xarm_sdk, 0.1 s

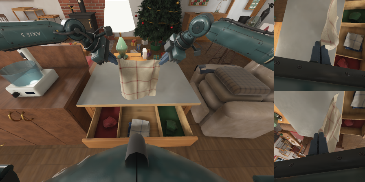R 572 -124 1067, 37 42 -83, -91 -2 -42, 2. L 569 101 1069, 37 -53 -77, -91 -2 -42, 2. Base. Head 0 45. Camera 111 0 1320, 71 0 -71, 0 -100 0
right.set_servo_cartesian([572.1, -123.8, 1066.8, -153.4, 21.7, -78.1])
right.set_gripper_position(14)
left.set_servo_cartesian([569.0, 101.1, 1068.7, -151.1, -28.8, -103.9])
left.set_gripper_position(14)
base.move(0.0, 0.0, 0.0)
head.move(0.0, 45.1)

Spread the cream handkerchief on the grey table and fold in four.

right.set_servo_cartesian([572.1, -123.8, 1066.8, -153.4, 21.7, -78.0])
right.set_gripper_position(0)
left.set_gripper_position(0)
base.move(-0.1, 0.0, 0.0)
